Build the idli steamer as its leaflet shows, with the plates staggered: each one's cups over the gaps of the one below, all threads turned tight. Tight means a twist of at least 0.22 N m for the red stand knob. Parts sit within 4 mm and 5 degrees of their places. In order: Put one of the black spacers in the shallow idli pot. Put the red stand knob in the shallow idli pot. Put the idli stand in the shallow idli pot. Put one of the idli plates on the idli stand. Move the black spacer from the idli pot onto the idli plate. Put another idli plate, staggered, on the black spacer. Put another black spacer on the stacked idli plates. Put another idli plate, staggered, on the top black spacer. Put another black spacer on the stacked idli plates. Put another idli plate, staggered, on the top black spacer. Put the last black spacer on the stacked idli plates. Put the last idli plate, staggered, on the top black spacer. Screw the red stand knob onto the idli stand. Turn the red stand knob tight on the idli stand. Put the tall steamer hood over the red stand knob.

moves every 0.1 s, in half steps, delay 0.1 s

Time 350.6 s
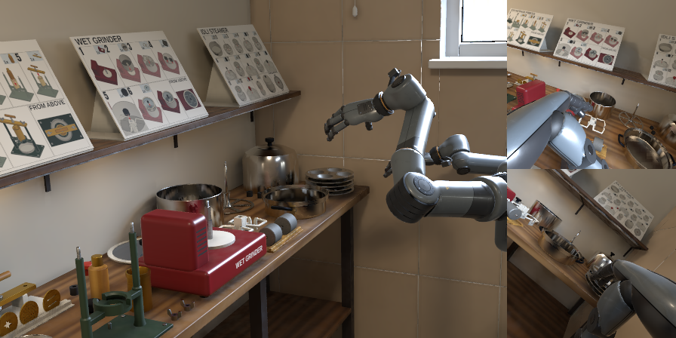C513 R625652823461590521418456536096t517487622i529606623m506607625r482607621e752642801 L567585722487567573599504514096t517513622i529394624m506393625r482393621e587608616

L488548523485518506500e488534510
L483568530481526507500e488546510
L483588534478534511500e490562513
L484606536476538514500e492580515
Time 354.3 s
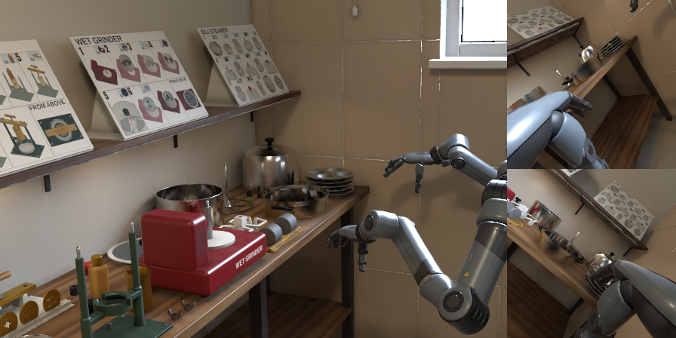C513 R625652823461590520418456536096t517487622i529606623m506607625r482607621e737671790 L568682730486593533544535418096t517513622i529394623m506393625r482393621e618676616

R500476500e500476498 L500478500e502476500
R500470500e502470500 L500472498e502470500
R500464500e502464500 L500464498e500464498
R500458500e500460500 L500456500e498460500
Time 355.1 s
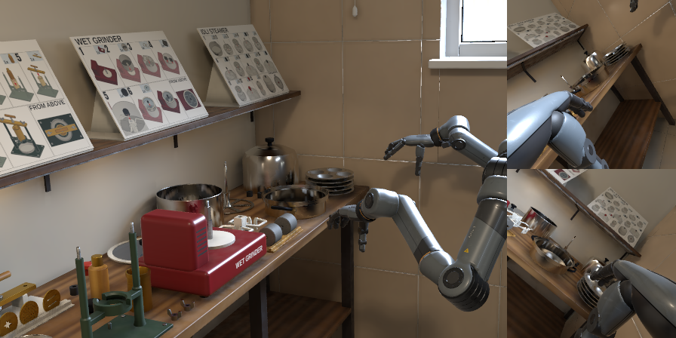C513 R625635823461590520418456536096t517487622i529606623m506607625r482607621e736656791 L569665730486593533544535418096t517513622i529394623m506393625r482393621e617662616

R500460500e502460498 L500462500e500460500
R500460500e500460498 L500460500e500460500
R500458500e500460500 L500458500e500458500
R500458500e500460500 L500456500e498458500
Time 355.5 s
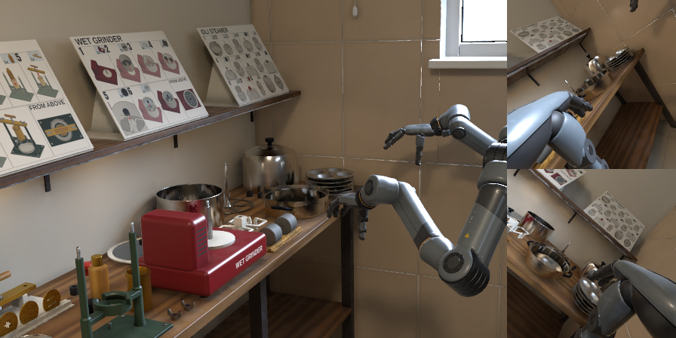C513 R625626823461590521418456536096t517487622i529606623m506607625r482607621e736647791 L568657730486593533544535418096t517513622i529394623m506393625r482393621e617653616

R500460500e502460500 L500460500e500460500
R500462498e502460498 L500462500e502462500
R500460498e500460498 L500460500e500460500
R500458500e500460498 L500458500e500458500
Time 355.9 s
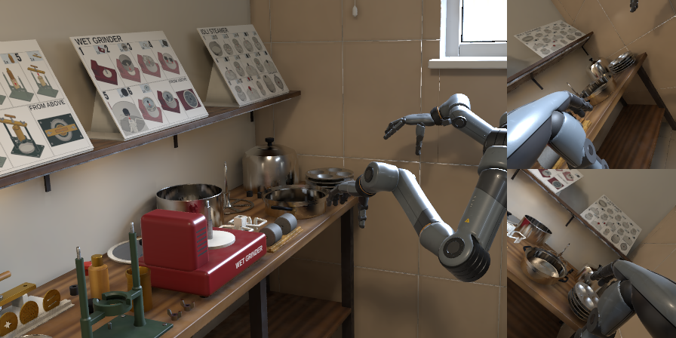C513 R625618823461590520418456536096t517487622i529606623m506607625r482607621e736638791 L568648730486593533544535418096t517513622i529394623m506393625r482393621e617644616

R500456500e500458500 L500458500e500458500
R500458500e502458500 L500460500e500458500
R500460500e502460498 L500460500e500460500
R502460500e500460500 L500458500e500460500
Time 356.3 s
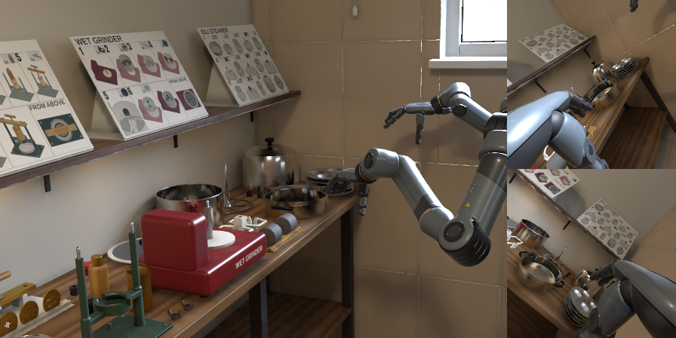C513 R625608823461590521418456536096t517487622i529606623m506607625r482607621e736629791 L568638730486593533544535418096t517513622i529394623m506393625r482393621e617634616

R500460500e500460500 L500458500e500460500
R500460500e500460498 L500460500e502460498
R500458500e500458498 L500460500e502458498
R500458500e502458500 L502458498e500456498
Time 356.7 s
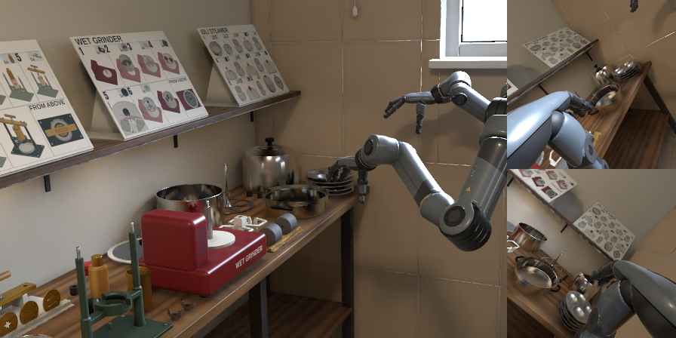C513 R625599823461590520418456536096t517487622i529606623m506607625r482607621e736620791 L568629730486593533544535418096t517513622i529394623m506393625r482393621e617625616

R500458500e500458500 L502458498e500458500
R500458500e500458500 L500458500e500460500
R500458500e500458500 L498458500e500458502
R500458500e500458500 L500458500e498458500
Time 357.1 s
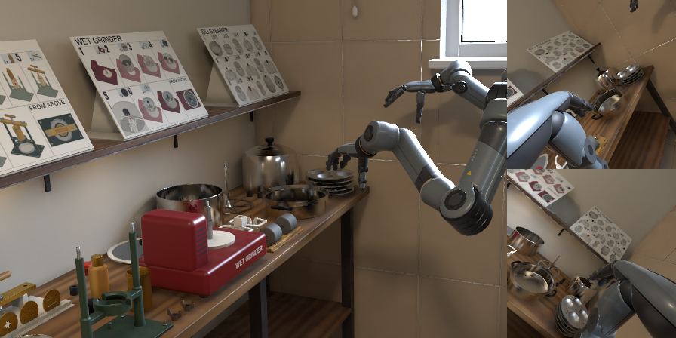C513 R625590823461590521418456536096t517487622i529606623m506607625r482607621e736610791 L568620730486593533544535418096t517513622i529394623m506393625r482393621e617616616

R500460500e500460498 L500460500e500460500
R500458500e500460500 L500458500e500460500
R500458500e500460500 L500458500e500460500
R500460500e502460500 L500460500e500460500
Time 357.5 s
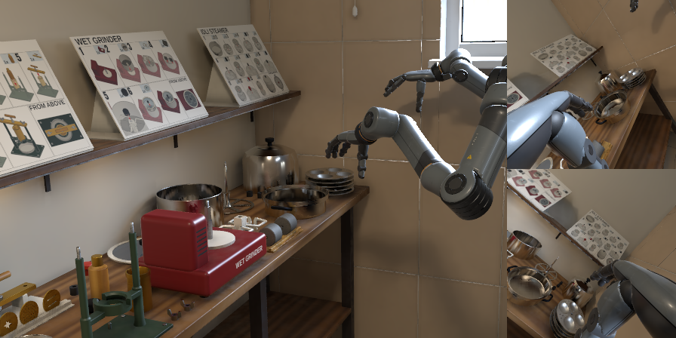C513 R625581823461590521418456536096t517487622i529606623m506607625r482607621e736601791 L568611730486593533544535418096t517513622i529394623m506393625r482393621e617607616

R500460500e502460498 L500460500e500460500
R500462500e502460498 L500462500e502460500
R502466500e503462496 L502466500e504460499
R502472498e505466493 L502472500e504464499
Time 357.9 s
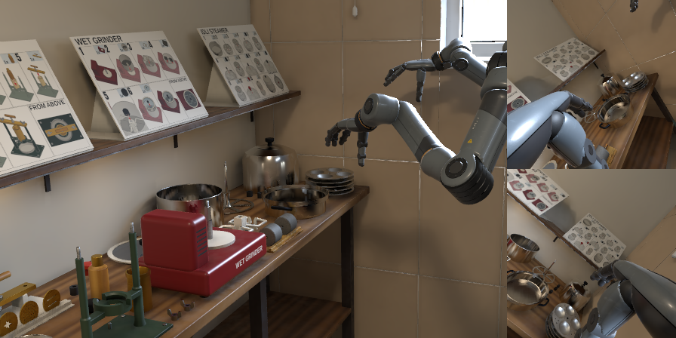C513 R625572823461590521418456536096t517487622i529606623m506607625r482607621e736592791 L568602730486593533544535418096t517513622i529394623m506393625r482393621e617598616

R500478498e503476496 L500480500e502474498
R500488500e500486500 L500488500e500486500
L498494500e500496500
hold
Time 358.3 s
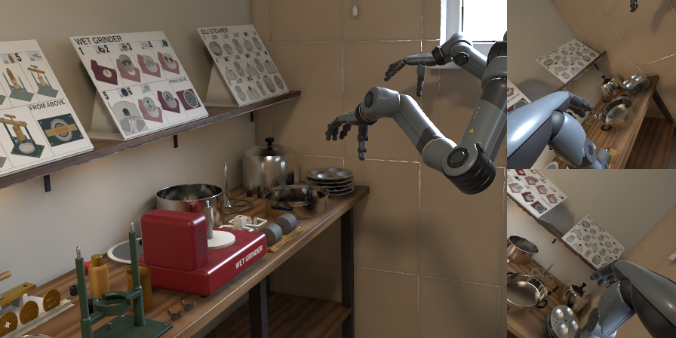C513 R625569823461590520418456536096t517487622i529606623m506607625r482607621e737587790 L569599730486593533544535418096t517513622i529394623m506393625r482393621e618592615

R500498500 L500498500
hold
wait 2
B501500505
B502500515
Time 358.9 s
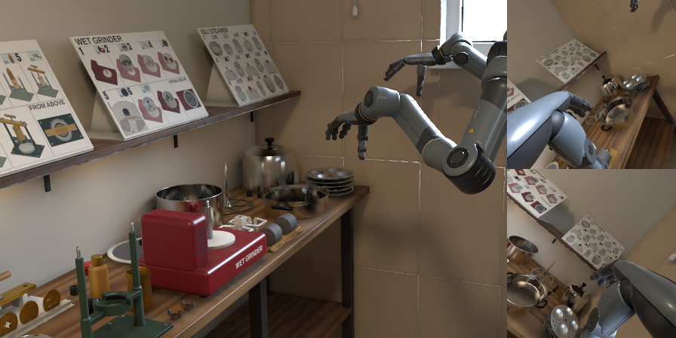C513 R625569823461590520418456536096t517487622i529606623m506607625r482607621e737587790 L568599730486593533544535418096t517513622i529394623m506393625r482393621e618592615

B504500528
R496498497 L498500498 B506500538
R494498497 L497500495 B508500547
R494500497 B509500555
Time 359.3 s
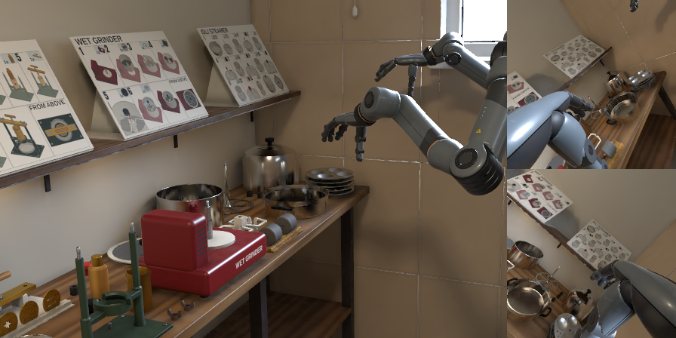C513 R614568818459590518416456530096t517487622i529606623m506607625r482607621e728587793 L564598721484593532550535421096t517513622i529394623m506393625r482393621e622592611

B510501563
L500500498 B511501569
B512501573
B513501576
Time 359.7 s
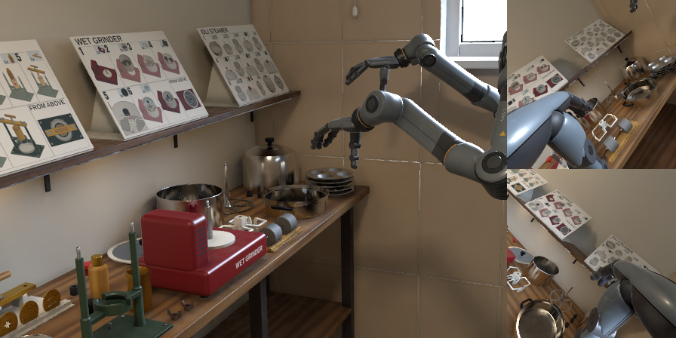C513 R587569802457590510411456514096t517487622i529606623m506607625r482607621e703587799 L556598697478593528564535432096t517513622i529394623m506393625r482393621e633592600

B513501579
B513501580
R500498498 B513501578
R500498498 B512501575
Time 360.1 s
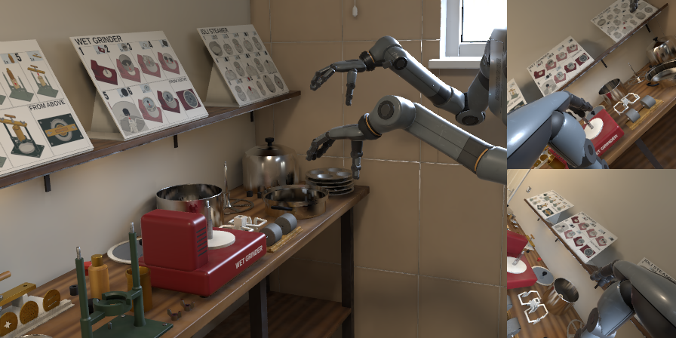C513 R557569775456590499411456493096t517487622i529606623m506607625r482607621e671587799 L552599666472593522578535449096t517513622i529394623m506393625r482393621e650592589

B511501571
B511501565
B510501558
R502500502 B508501550
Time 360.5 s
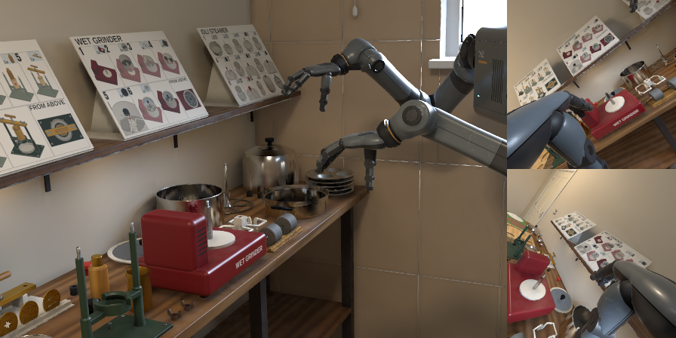C513 R536568744457590490414456473096t517487622i529606623m506607625r482607621e642587793 L555599636468593516587535467096t517513622i529394623m506393625r482393621e667592583

B507501542
L502498502 B505501532
R502498502 B503500521
R501498504 L499498504 B502500510
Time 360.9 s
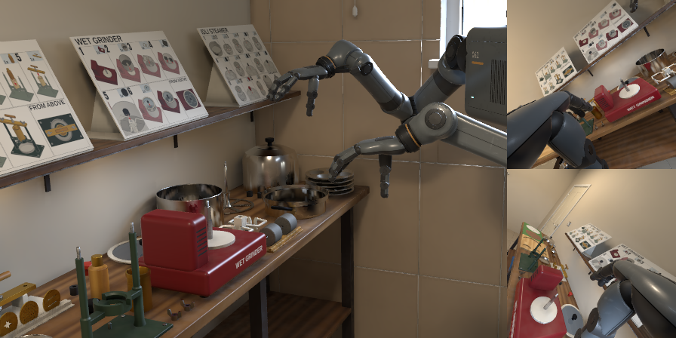C513 R527569723459590484419456462096t517487622i529606623m506607625r482607621e625587786 L560599619466593512591535479096t517513622i529394623m506393625r482393621e678592581

B503500504
R501500504 B509500504
B518501508
L494504497 B528501513
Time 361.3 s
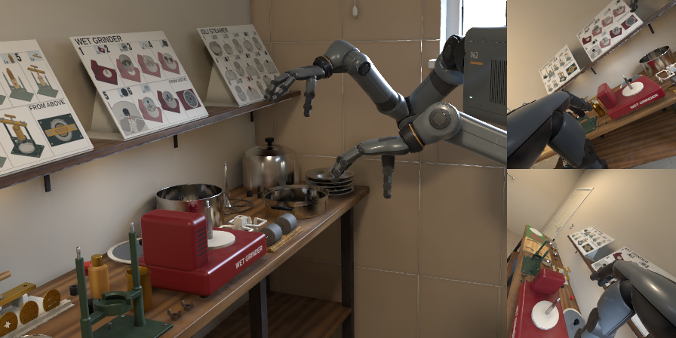C513 R525568720459590483420456460096t517487622i529606623m506607625r482607621e621587784 L560598617466593511591536481096t517513622i529394623m506393625r482393621e678592581

B536501516
B544501518
B551501523
R498502498 B557501526
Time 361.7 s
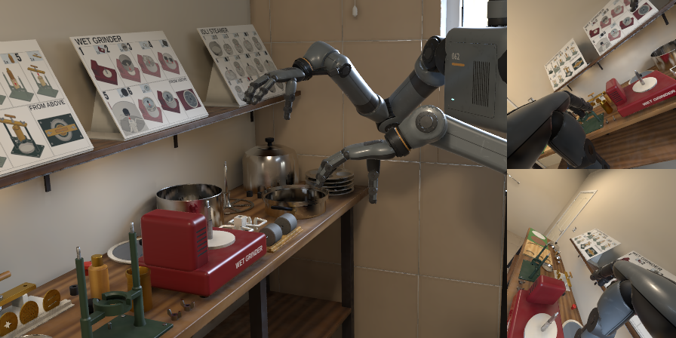C513 R508568708460590481422456456096t517487622i529606623m506607625r482607621e602587777 L548598606465593509592536486096t517513622i529394623m506393625r482393621e669592577

B562502529
B565502532
L499502496 B567502532
R498500498 B568502532
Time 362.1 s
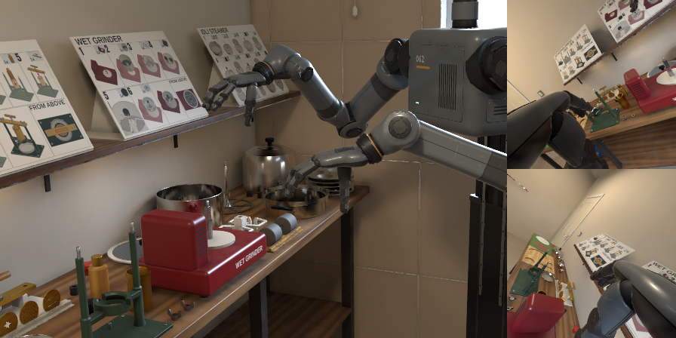C513 R481568685462590477426456449096t517487622i529606623m506607625r482607621e568587763 L530598588465593506593536494096t517513622i529394623m506393625r482393621e653592570

B568502533
B567502532
B564502530
B560502529
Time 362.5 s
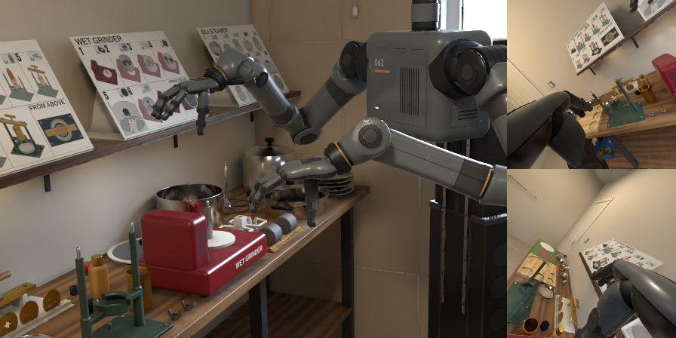C513 R453569657464590474431456442096t517487622i529606623m506607625r482607621e532587743 L512598566465593502593535504096t517513622i529394623m506393625r482393621e637592560

B554502526
B548501522
B541501518
R505496507 L503496505 B533501515
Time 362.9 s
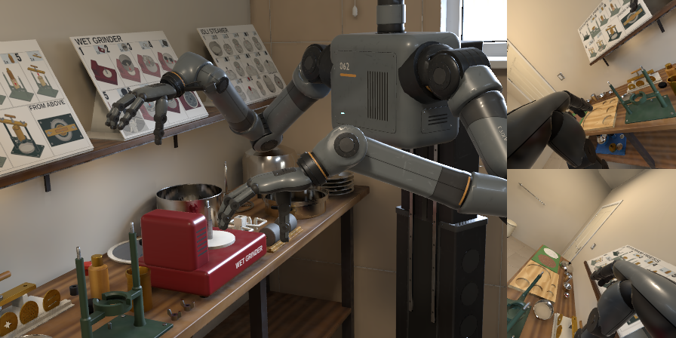C513 R433569632467590471436456437096t517487622i529606623m506607625r482607621e504587725 L499599546465594499593535511096t517513622i529394623m506393625r482393621e624592551

B524501511
L504498503 B514500505
B506500502
hold
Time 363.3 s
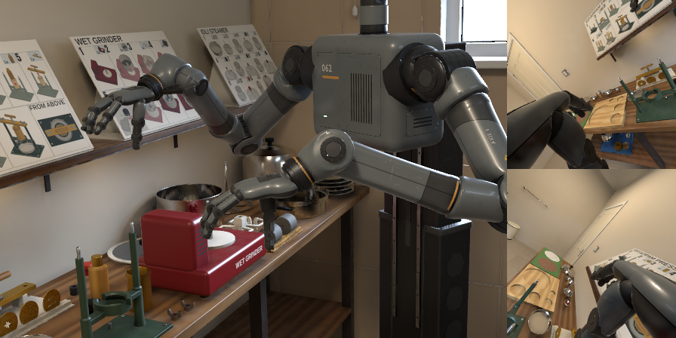C513 R424569621468590470438456434096t517487622i529606623m506607625r482607621e493587716 L493599537465594498593535515096t517513622i529394623m506393625r482393621e618592546

hold
hold
hold
hold
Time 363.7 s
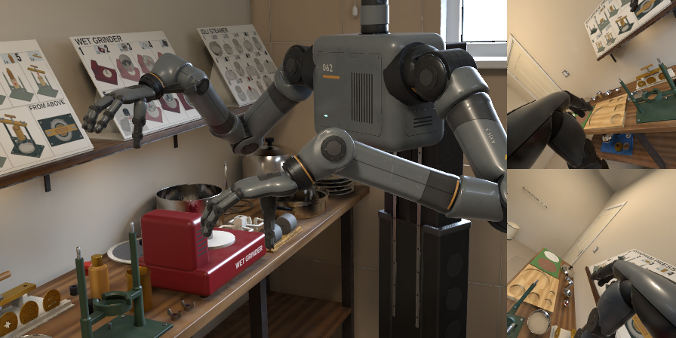C513 R425568622467590470439456435096t517487622i529606623m506607625r482607621e493587716 L493598537464593498592536514096t517513622i529394623m506393625r482393621e617592546

hold
hold
hold
hold
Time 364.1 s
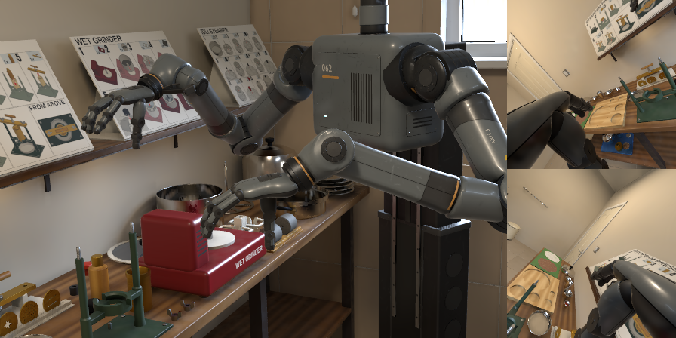C513 R424568621468590470439456434096t517487622i529606623m506607625r482607621e492587716 L493599537464593498592535515096t517513622i529394623m506393625r482393621e618592546

hold
Rm500493500r500499500
Rm500467495r502480501
Ri500499500m500444474r504448488
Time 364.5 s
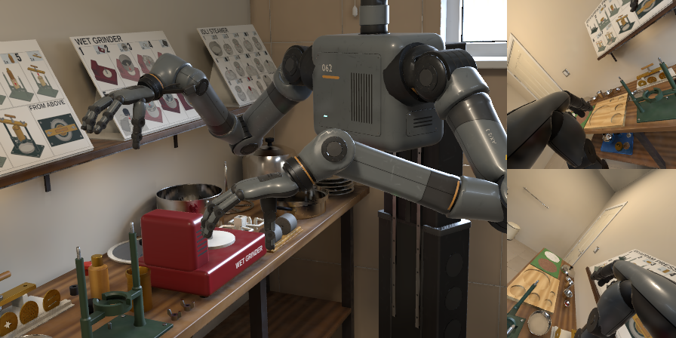C513 R424568621468590470439456434096t517487622i529606623m506606625r482607621e492587716 L493599537464593498592535515096t517513622i529394623m506393625r482393621e618592546

Rm500447458r505437459
Rm500469460r503455448
Rm500490476r501483458
Rm500497491
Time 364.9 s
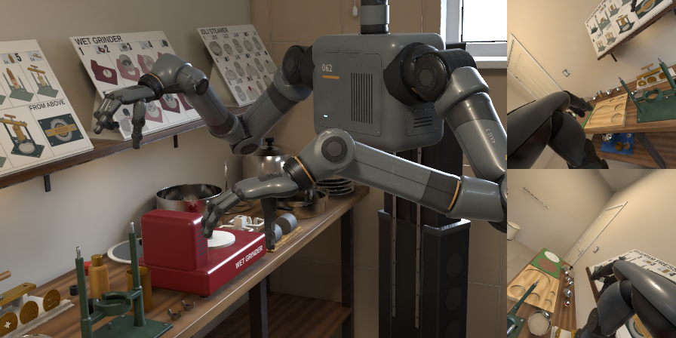C513 R424568621468590470439456434072t517487622i529605624m506546587r487542586e492587716 L494599537464593498592535515096t517513622i529394623m506393625r482393621e618592546

Rm500499494r500500494
R500502500t500502501i499492502m500500496r500500498
R496510497498500498500t500508502i499487502
R491524495499498496500t500511502i499484501
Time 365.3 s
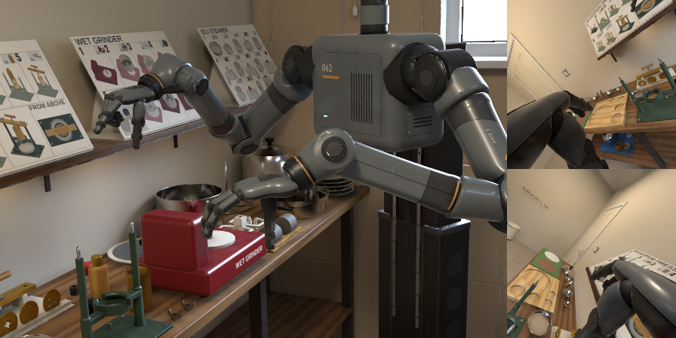C513 R424568621468590470439456434070t517487622i529604624m506543576r487540567e492587716 L494599537464593498592535515096t517513622i529394623m506393625r482393621e618592546

R481548491497498491500t500511501i499488500
R474568486496498487500t500512500i499490500
R472582486494498485500t500510500i499489500
R472588486492498485500t500511500i500496500
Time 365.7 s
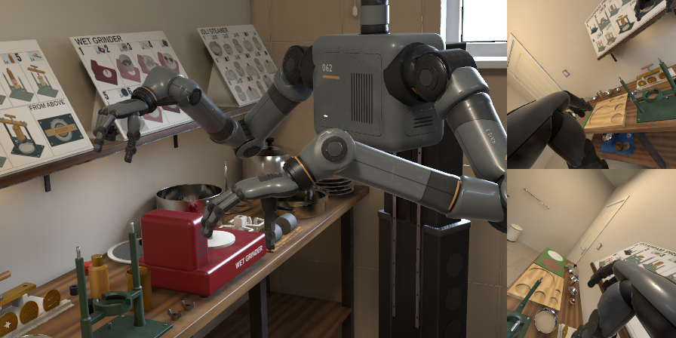C513 R421578619474591468437459434048t517501624i527586625m506544575r487540567e494589714 L494599537464593498592535515096t517513622i529394623m506393625r482393621e618592546

R474590488492498487500t500510500i500496500
R475590492492500487500t500501500i500498500
R476590496492502489500t500503500i499492499m500500498r500500498
R476592496492504489500t500501500i500498500m500500499r500500499
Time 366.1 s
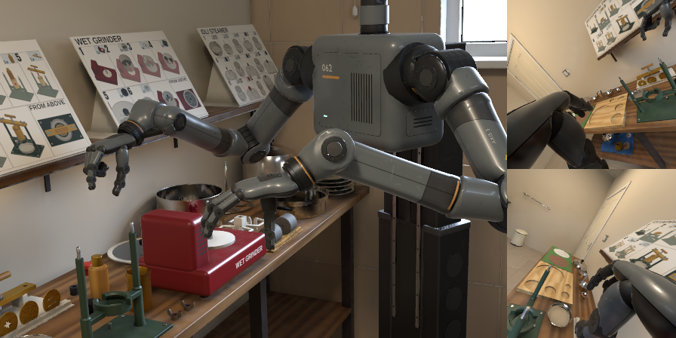C513 R415598616485591462433462436034t517512624i527580625m506544575r487540567e497593712 L493599537464593498592535515096t517513622i529394623m506393625r482393621e618592546

R473590502492506489500m500500501r500500501
R471588506491508491500t500498500m500500501r500500501
R461582514489512494500t500502500
R450574523488516496500
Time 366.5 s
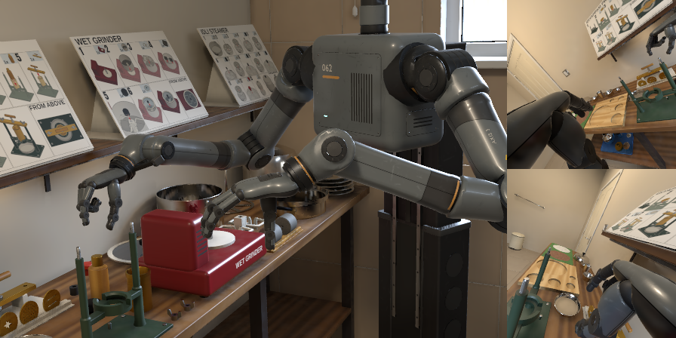C513 R410618616491590457428464441032t517512624i526577625m506544575r487540567e500596708 L493599537464593498592535515096t517513622i529394623m506393625r482393621e618592546

R438556535490518498500
R431540544490520500500
R427526552491522503500
R427518555496522501500
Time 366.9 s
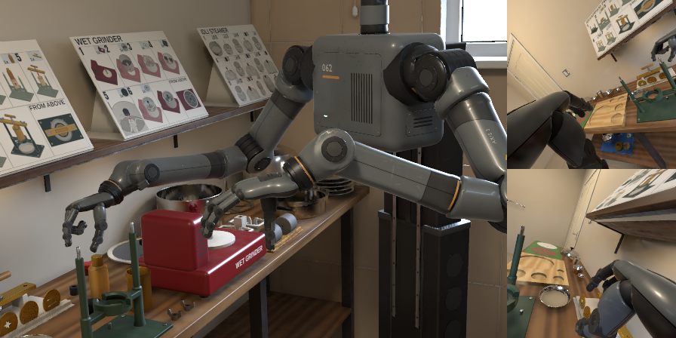C513 R397631623487586451420461454031t517514624i526578625m506544575r487540567e498597704 L494599537464593498592535515096t517513622i529394623m506393625r482393621e618592546

R432518560498522498500
R437524565501520494500
R449536567506518489500
R461546569509516481500
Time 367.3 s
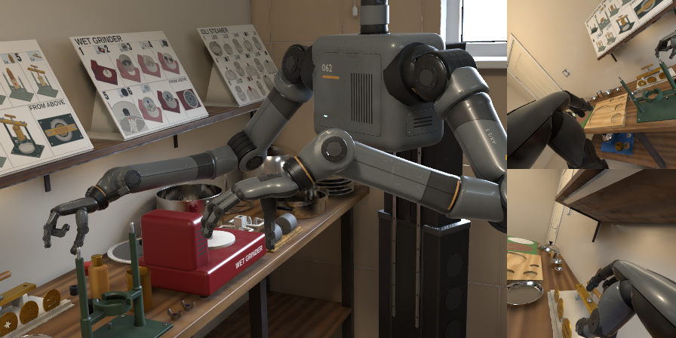C513 R382636636481585452413462468030t517514624i526578625m506544575r487540567e493595702 L494599537464593498592535515096t517513622i529394623m506393625r482393621e618592546

R476554567512514474500
R488560563515510466500
R509564548514506460500
R523560534511502457500
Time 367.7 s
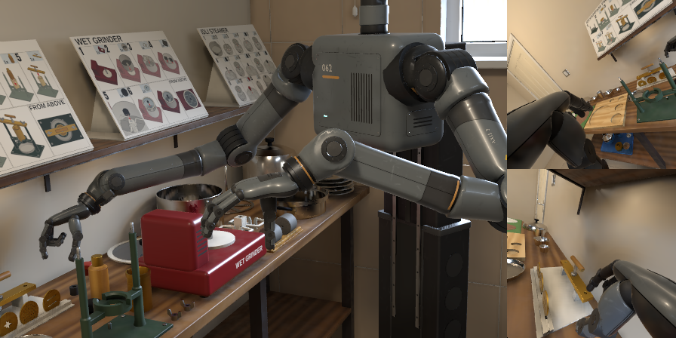C513 R377648651494592460405482475030t517514624i526578625m506544575r487540567e487590700 L493599537464593498592535515096t517513622i529394623m506393625r482393621e618592546

R526544518507500467500
R519524505505498479500
R512512502504500488500
hold
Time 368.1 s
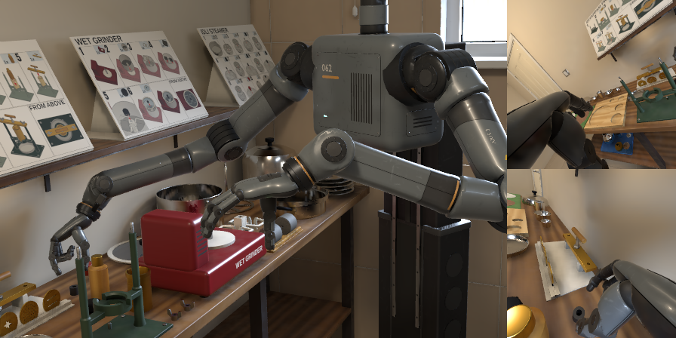C513 R382658656517592466404508475030t517514624i526578625m506544575r487540567e481586696 L493599537464593498592535515096t517513622i529394623m506393625r482393621e618592546

hold
hold
R499518494
R500538490
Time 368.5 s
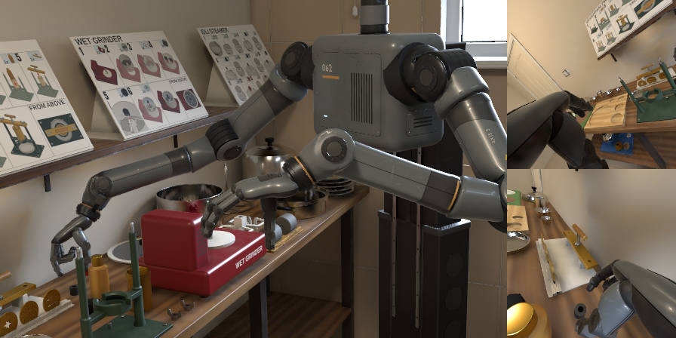C513 R383659656518592466404510475030t517514624i526578625m506544575r487540567e481586696 L494599537464593498592535515096t517513622i529394623m506393625r482393621e618592546

R500544490
R499540494
R501524496
R500508500
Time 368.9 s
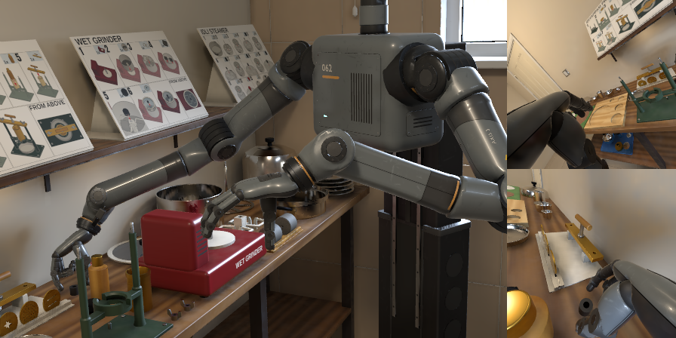C513 R383668654518592466404510475030t517514624i526578625m506544575r487540567e478584687 L493599537464593498592535515096t517513622i529394623m506393625r482393621e618592546

R500500502
hold
hold
hold
R500510500t500505500i500494500
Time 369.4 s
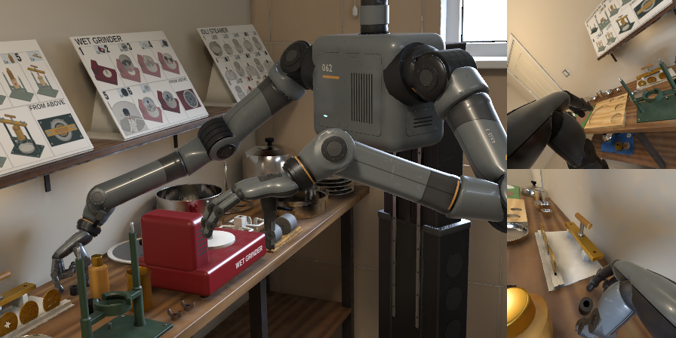C513 R383668654518592466404510475030t517514624i526578625m506544575r487540567e477583686 L494599537464593498592535515096t517513622i529394623m506393625r482393621e618592546

R500516500
R500512500i500494500
Rt499505500i499494500
Ri499494500
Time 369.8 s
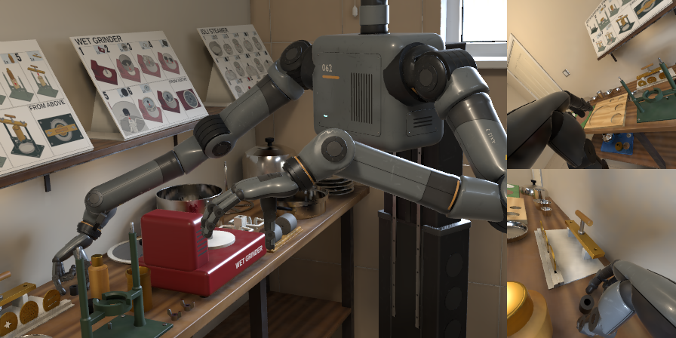C513 R383670654518592466404509475023t517518624i526572625m506544575r487540567e474580682 L493599537464593498592535515096t517513622i529394623m506393625r482393621e618592546

Rt500505500i500493500
Rt500505500i499493500
R502502500t500505500i499493500
Rt500506499i499493499
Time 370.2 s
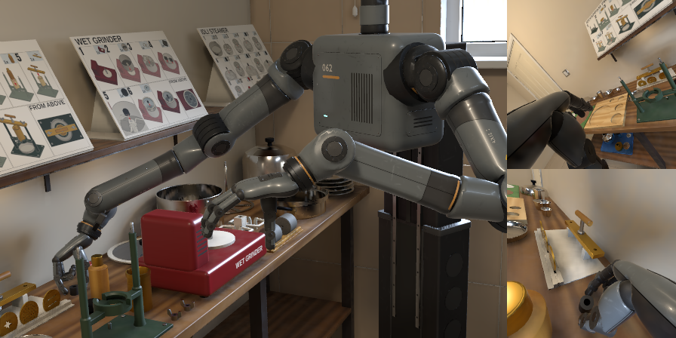C513 R382670654518592466404509475016t517523624i525566626m506544575r487540567e474580681 L494599537464593498592535515096t517513622i529394623m506393625r482393621e618592546

Rt500506499i499492499
Rt500501499i499496499
Rt501504499i500494498m500500499r500500499
Rt501508498i499490496m500500497r500500497
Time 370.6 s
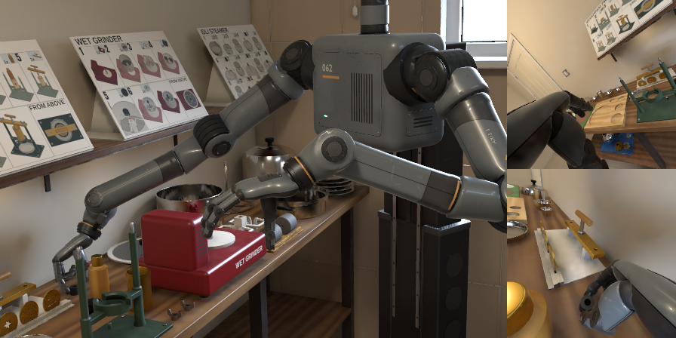C513 R383670654518592466404509475010t516527624i525561626m506544575r487540567e475580682 L494599537464593498592535515096t517513622i529394623m506393625r482393621e618592546

Rt501510498
Rt501509498i499493498m500500497r500500497
Rt501506499i500496499m500500497r500500497
R500498500t502505499i500497499m500500497r500500497
